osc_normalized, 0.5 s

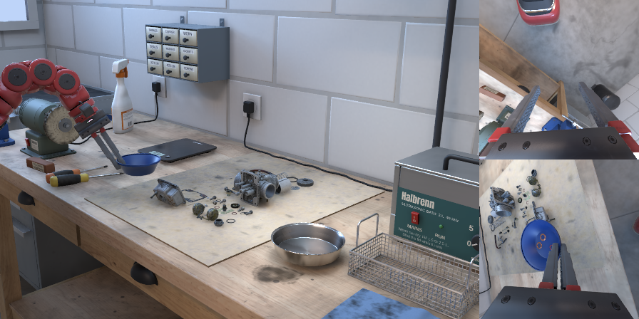R 503 -466 102, -5 -53 -85, -36 80 -48, 4. L 655 170 217, 0 0 -100, 0 100 0, 80. Camera -819 -814 526, 95 3 -30, 3 -100 0

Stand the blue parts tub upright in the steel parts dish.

[-0.174, -0.451, 0.013, -0.003, -0.002, -0.095, 0.89, 0.000, -0.004, 0.001, 0.000, 0.000, 0.000, -1.00]
